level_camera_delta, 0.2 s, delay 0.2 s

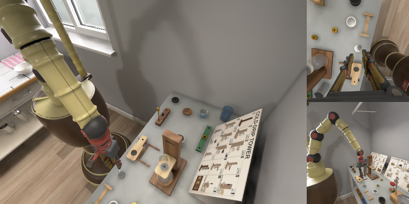R -234 692 265, -1 100 -7, -94 1 34, 30. Base. Camera 838, -6 74 68, 100 8 0

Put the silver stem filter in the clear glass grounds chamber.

R503536495505510498500 B500500500
